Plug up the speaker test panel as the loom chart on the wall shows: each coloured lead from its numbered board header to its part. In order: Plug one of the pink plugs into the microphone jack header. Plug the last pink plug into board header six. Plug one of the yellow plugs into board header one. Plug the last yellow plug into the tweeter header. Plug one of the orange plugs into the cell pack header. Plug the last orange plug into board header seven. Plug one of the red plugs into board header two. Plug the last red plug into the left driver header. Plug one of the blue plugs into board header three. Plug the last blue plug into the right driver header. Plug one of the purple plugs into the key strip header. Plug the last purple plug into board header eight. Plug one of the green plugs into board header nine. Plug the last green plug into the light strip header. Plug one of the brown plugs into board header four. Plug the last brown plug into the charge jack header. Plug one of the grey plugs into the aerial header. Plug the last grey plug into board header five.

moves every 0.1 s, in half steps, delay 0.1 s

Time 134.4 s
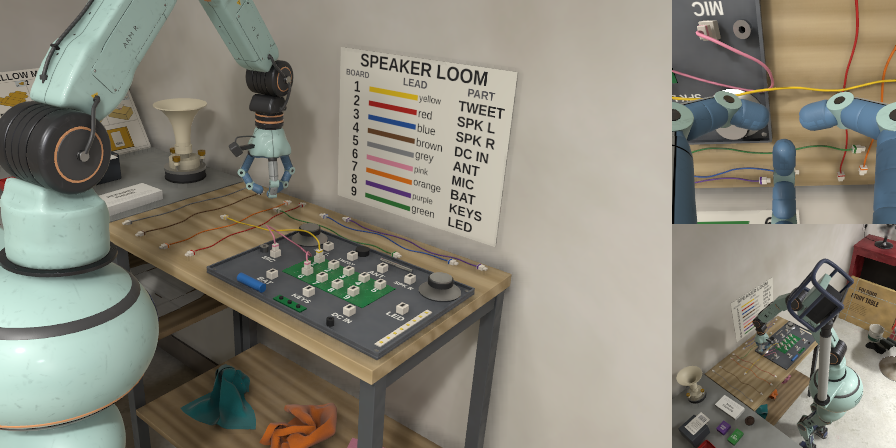C522 R462618586498600498462501592026t500479632i518511632m482511633e432495534

R451498550506434498500
R450500552504434499500
R452504552504436499500
R452508552506434498500
R453518549506434500500
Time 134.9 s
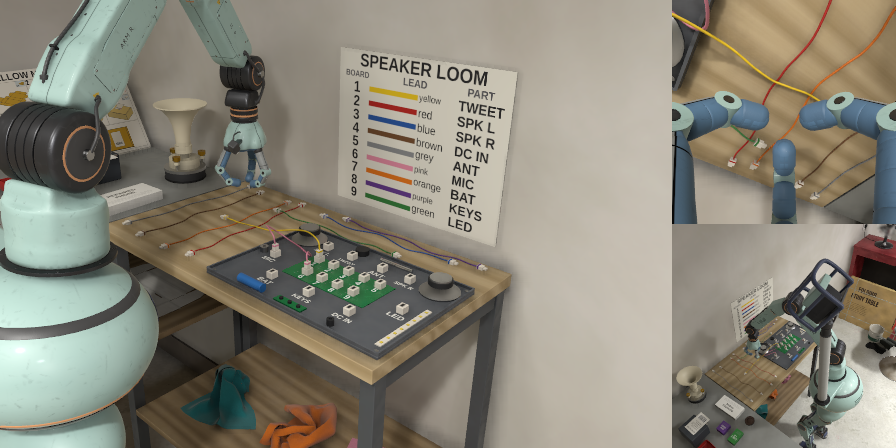C522 R448619600500600501414499552026t500479632i518511632m482511633e426497540

R456526546504434502500
R462538541506434500500
R465548536507434502500
R471556528505440503500
R480560523504450502500
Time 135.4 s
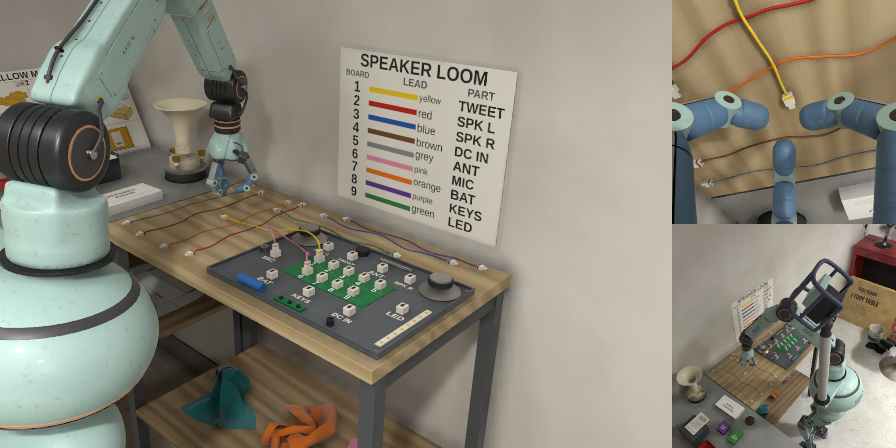C522 R438630611497600505400497492026t500479632i518511632m482511633e423506550

R486554515503466503500
R492540509501484502500
R495522504
hold
hold
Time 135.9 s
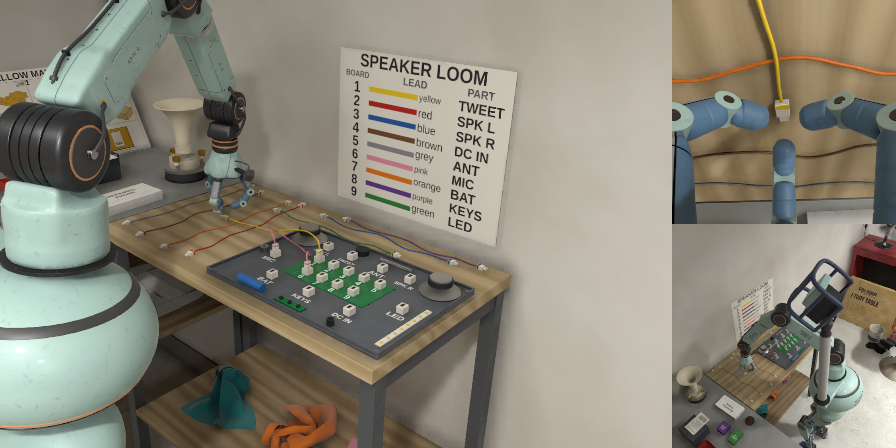C522 R435639613495600505403496476026t500479632i518511632m482511633e424512554

hold
R500504500500498500500
R501514502501488502500
R501524502503480500500
R501526502502486499500
R500526500
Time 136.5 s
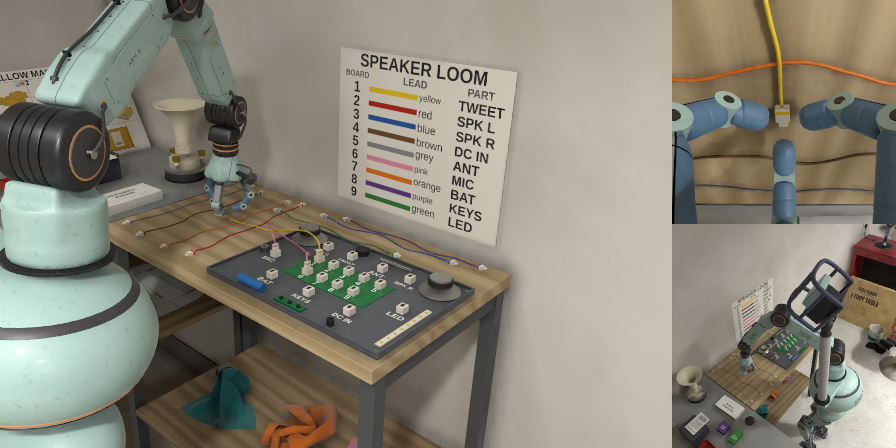C522 R436643613494600506406496467026t500479632i518511632m482511633e425515556

R500518500
R500508500
R502504499
R502504499
R500504500
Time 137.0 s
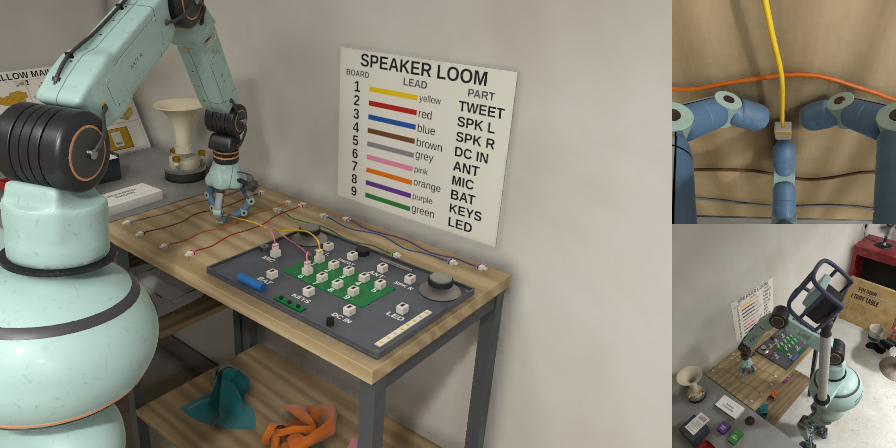C522 R436646613494600506406496466026t500479632i518511632m482511632e425517557

R500504500
Rm501499501
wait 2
Rt500505500i496497500m504497501
hold
Ri496497500
Rt500504500i496498500m504498501
Rt500504500i496498500
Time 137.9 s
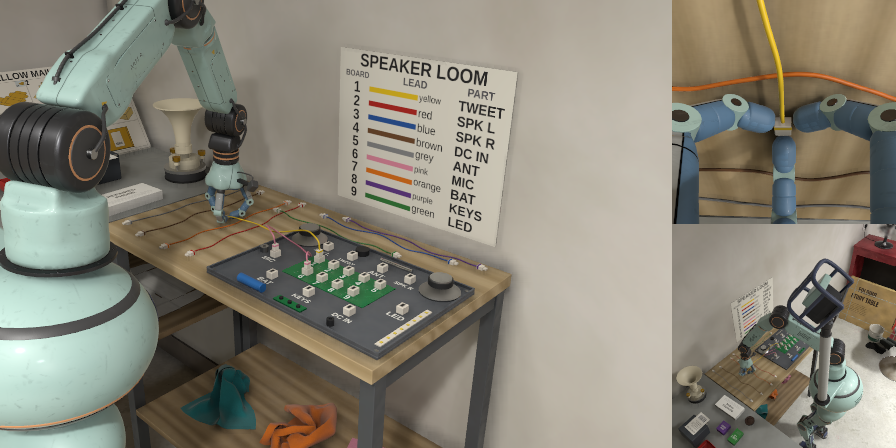C522 R436646614494600506406497466016t500484633i513508633m486508632e425517557

Rt500499500i496498500m504498501
Ri500500499
Ri500500499m504497500
Rm504497500
Rt500505498i494496497m504498498
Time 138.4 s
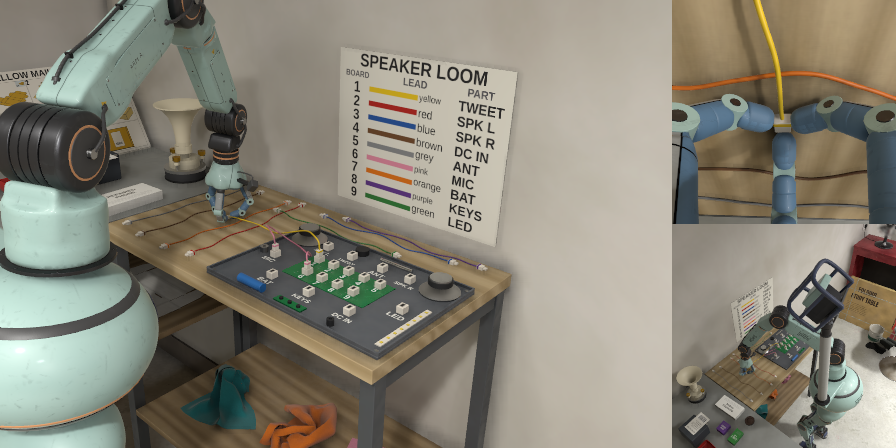C522 R436646614494600506406497466013t500483633i512507632m490506632e425517557

Rt500509495i489494493m507496494
Rt500511493i486492489m510494491
Rm509495494
Rt500506497i491494493m504497498
hold
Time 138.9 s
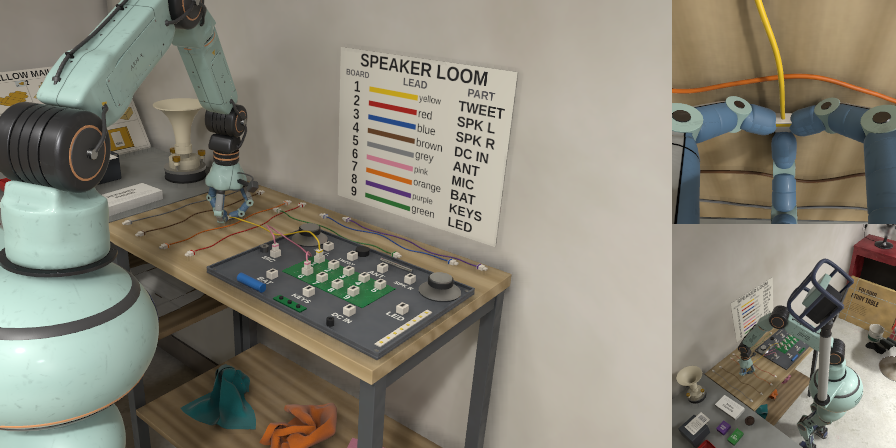C522 R436646613494600505406496466008t500486632i510507632m492505629e425517557

Rm504498498
hold
R503490497
R508470493
R513446491500512500500
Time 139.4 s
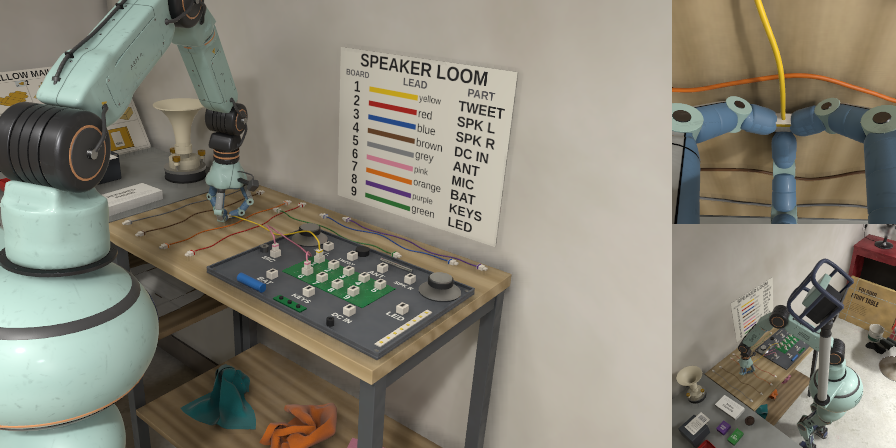C522 R436644613494600505406496466008t500486632i510507632m492505629e425515556

R519426486499532498500
R525426481496548498500
R530440477496560498500t500507496i489492491m505497497
R533454474494566500500t500508495i488491490m507496496
R537460473493566498500t500508494i487490488m508496495
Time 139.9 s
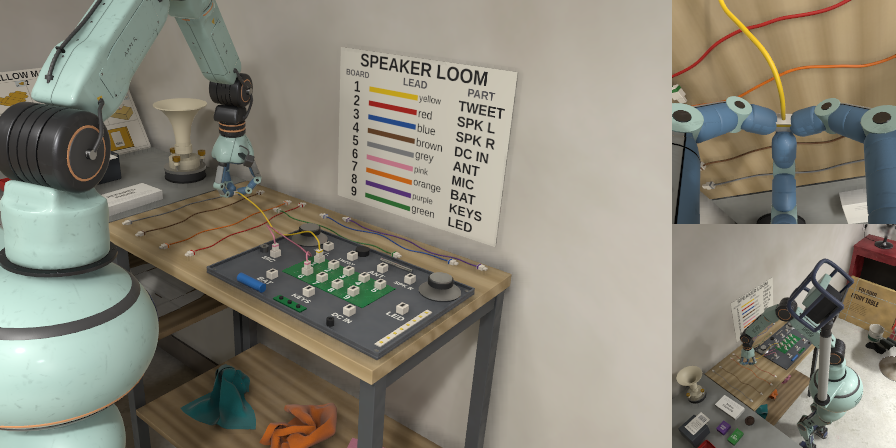C522 R444626607498600505401497512008t500486632i510507632m492505630e425503546

R542468469493568498500
R545476466494568500500
R546484465494566500500
R549490465493566501500
R551494464494568502500
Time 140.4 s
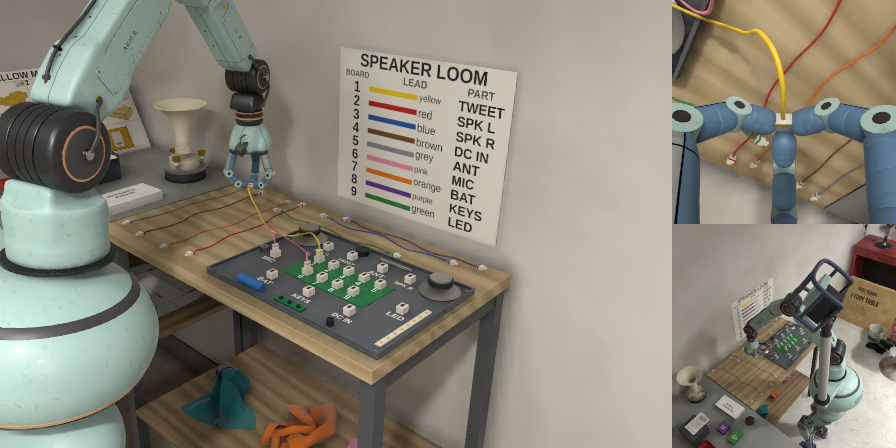C522 R456620598500600499428500569007t500486632i510507632m492504629e430499541

R551498461494568502500
R549500462494568502500
R549500462495568504500m507497496
R551500464497568503500
R552500463497568503500
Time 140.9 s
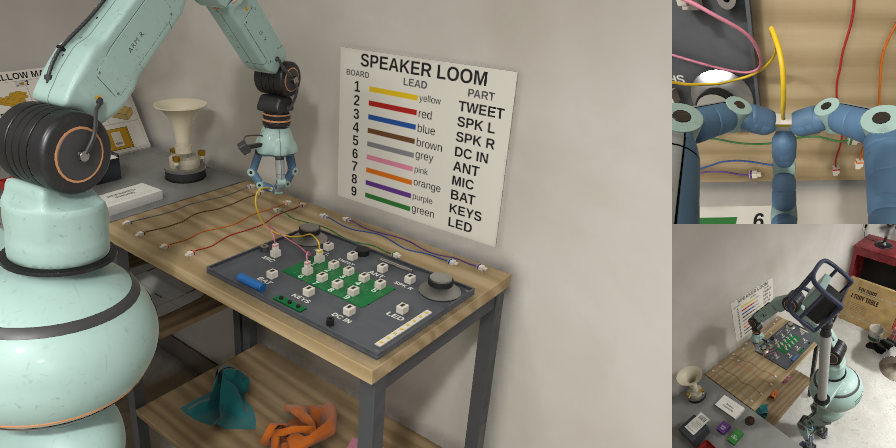C522 R470620588495600497485502599007t500486632i510507632m492504629e437499536

R551500461497566505500
R549500462497566505500
R549500462498568504500
R549502462500566506500
R552502460501566504500
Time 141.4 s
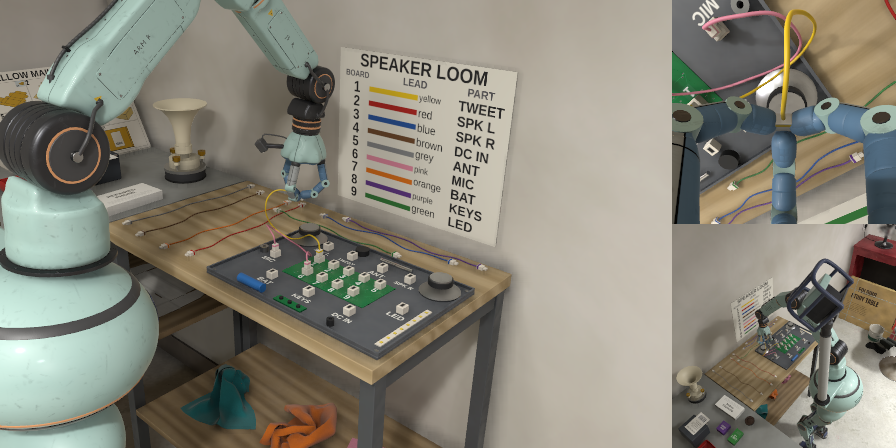C522 R483620577489599500547505588007t500486632i510507632m493504629e446500530

R552504460501568504500i486490487m506497497
R548504461501566504500
R548506461501566504500
R554514458503560503500
R562524452503550503500
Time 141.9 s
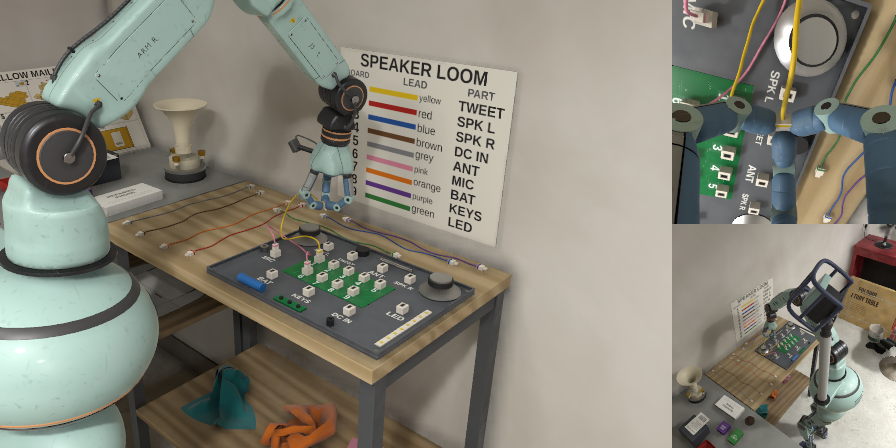C522 R498622567487599509590508543007t500486632i510507632m492504630e454502523

R554530458501530502500
R536532471500512500500t500507495i488490488m504499499
R519524486t500506496i489491489m503500500
Ri490491490m502500501
R502500499502500499500m502500500
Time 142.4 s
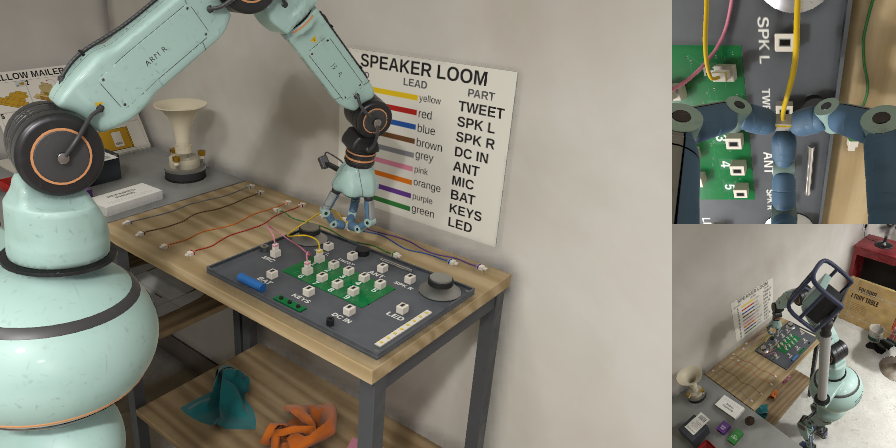C522 R507628560488599511595508530007t500486632i510507632m492505630e461507521

hold
hold
hold
R497518503
R494536505500500503500
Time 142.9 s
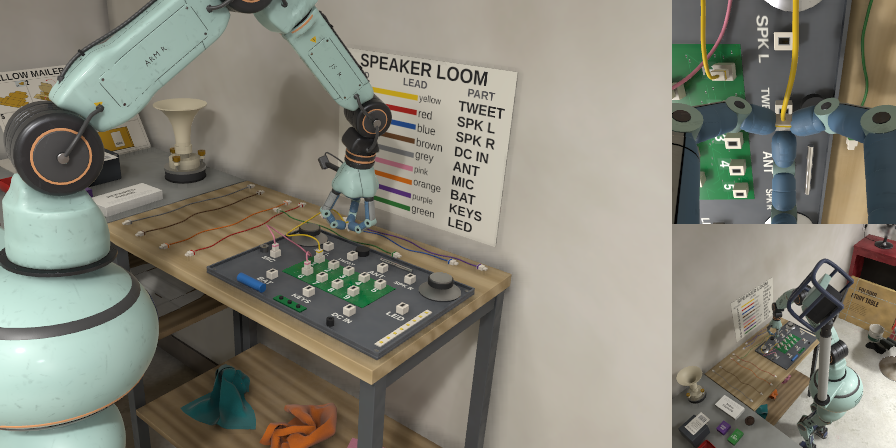C522 R506630560488599512595508530007t500486632i510507632m492505630e461507521

R494544505
R497546505501502502500
R495542504
R498534501501500502500
R503520497
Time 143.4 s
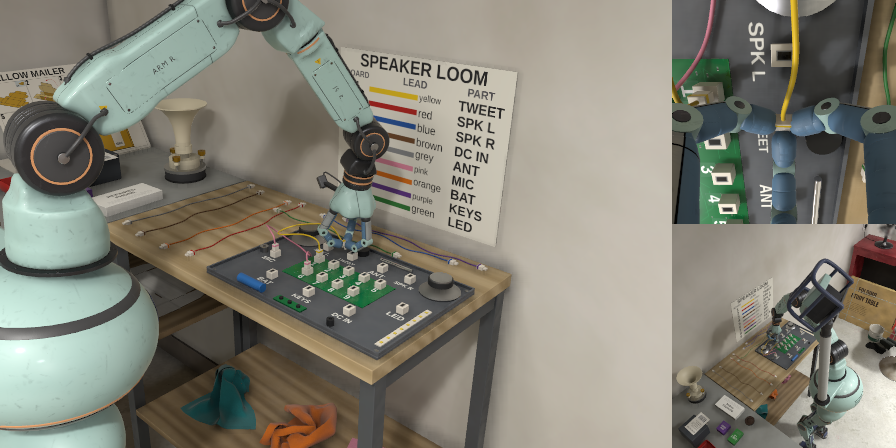C522 R505641561486598513595510529007t500486632i510507632m492505630e465515524

R506508492
R506504492i489490488m502501501
R508502493t500507496i488490487m503500500
R508502493t500508494i486489485m504500499
R508502493m505499499
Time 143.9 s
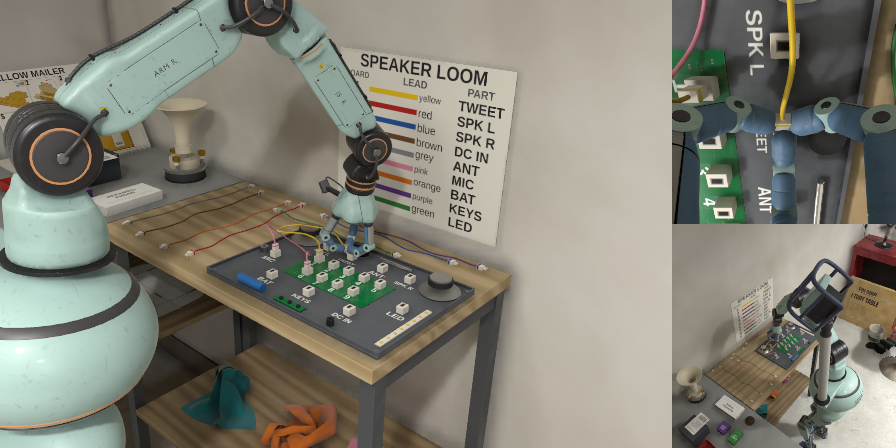C522 R507641560486598513595510530007t500486632i511506632m493504629e466515523

R508500493497500497500t500509494m504500499
R508498493493500492500
R508496493490500488500
R509496492487500485500
R511496491484500482500
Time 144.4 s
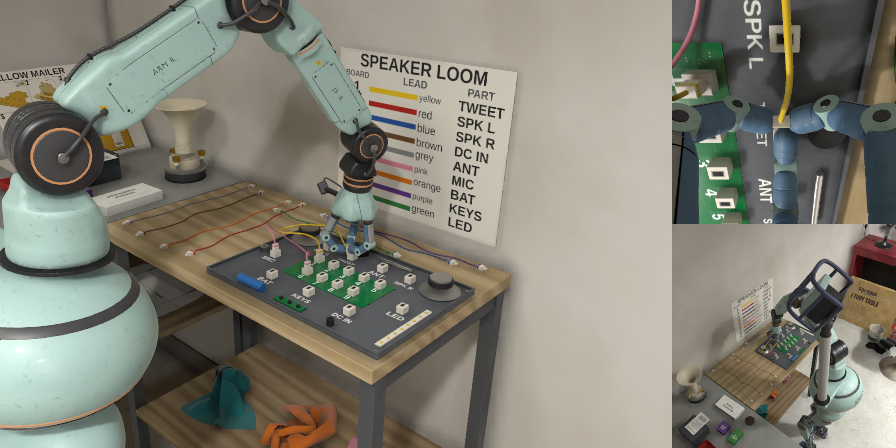C522 R507641559494600506596504529007t500485632i512505632m495505630e463514525

R511496491483500480500i484491485m501498499
R508496493484500485500
R508496493488500489500
R508498493493500492500
hold
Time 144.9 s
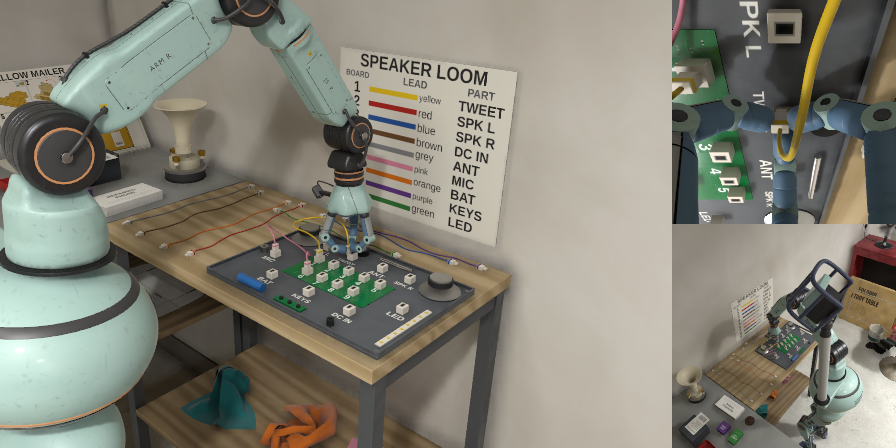C522 R509640558506600494596496529008t500484633i512504632m495504630e460512528

R503498497
R498498501
R498496501t500512492i483492485m500498499
R499492498501500502500
R500488497507500508500
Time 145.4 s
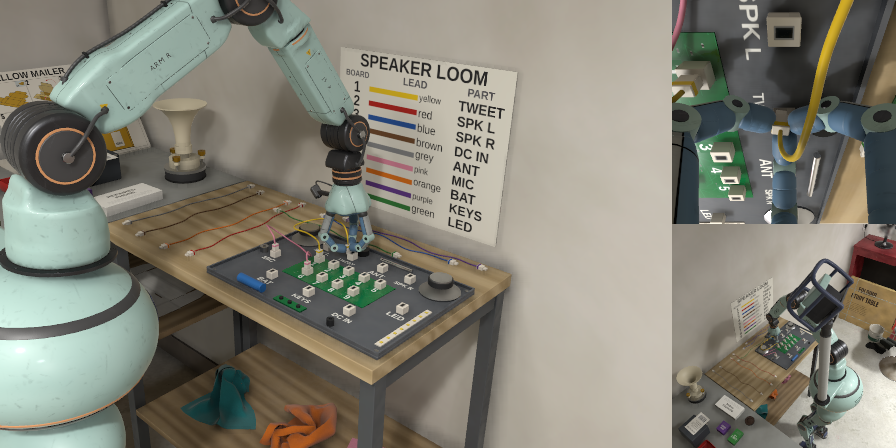C522 R508640559506600495596496529008t500485633i510507632m493504631e459512528

R505486496510500512500m503498498
R508488493509502508500t500510493i487488486m505498497
R506492495t500506496i492490490m503500499
R505496496
R505498496i492489490
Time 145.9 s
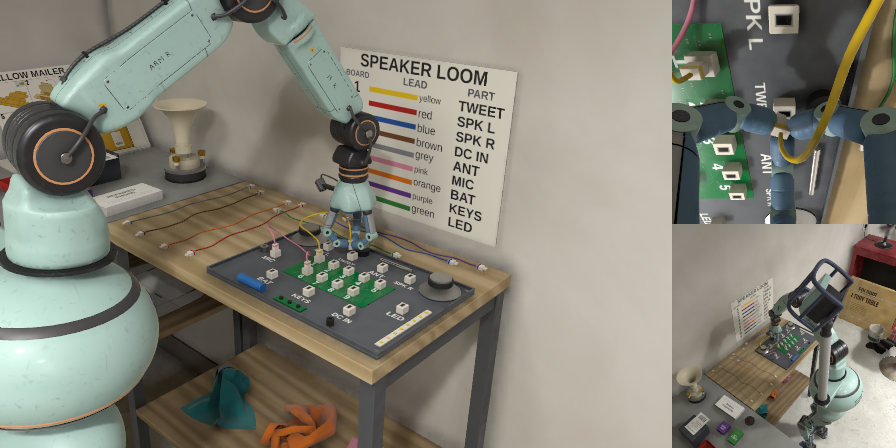C522 R509637558500600500596499528008t500486632i508507631m491504631e461511525

hold
hold
hold
R500500500500496503500
R500502500502486506500t500509494i491488489m506499496
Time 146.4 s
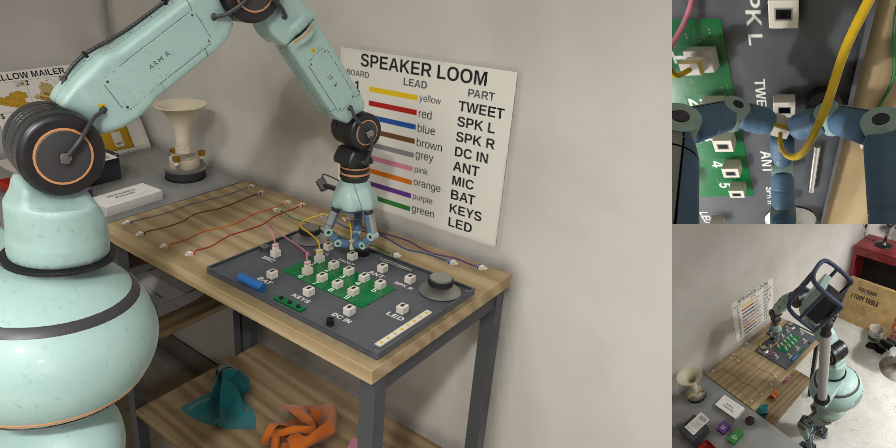C522 R509637557500600500596500530008t500485632i508507631m491504631e461511525

R503502500505476506500m507499496
R504502502507470508500i490488489
R503504500505470509500
R503508500505470509500
R501508502507472508500
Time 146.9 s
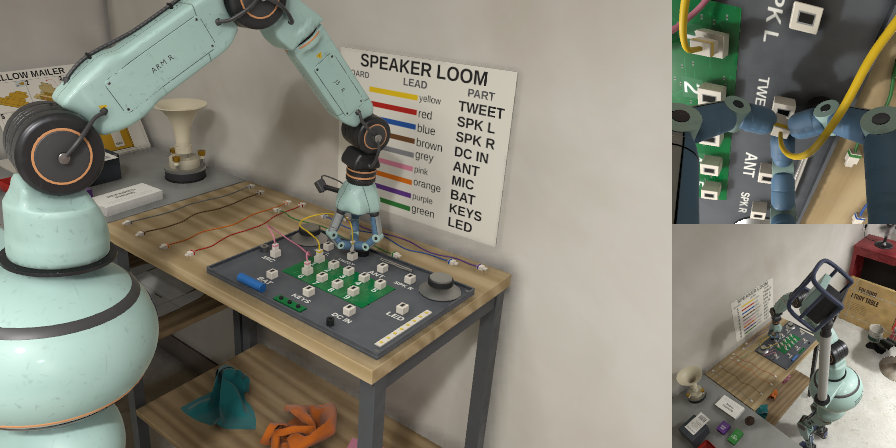C522 R510638558492600504584505553008t500485632i509507631m491504631e464514524

R501506502505482506500
R500504500
R500504500i491487489
hold
hold
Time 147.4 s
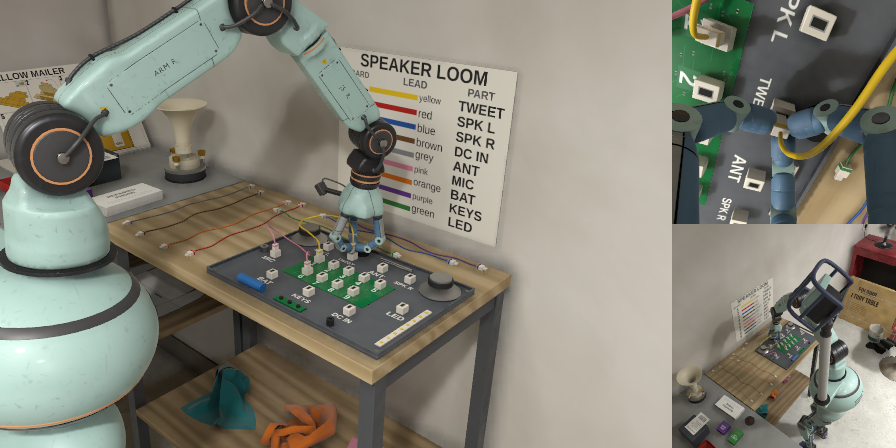C522 R510639558488599505580506560008t500485632i509506631m492504631e465515524

hold
hold
hold
R500500500500506500500
R500500500500512500500
